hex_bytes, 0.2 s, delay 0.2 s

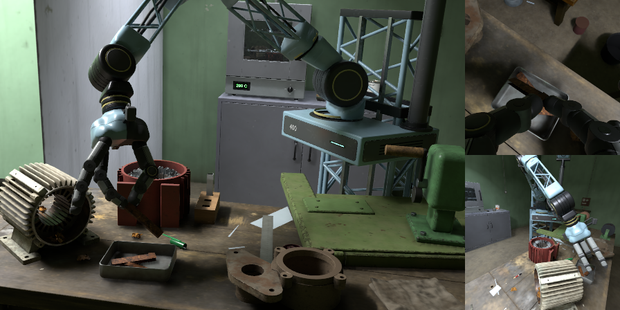R -188 357 896, 22 82 -54, -91 -3 -41, 0, tips 0 -12 175, 30 97 176, 0 12 178, -30 95 176. Camera 505, 1 28 96, 100 -5 0

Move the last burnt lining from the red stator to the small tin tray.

7917FF891800800800FFF800800800800800800800800800800800800
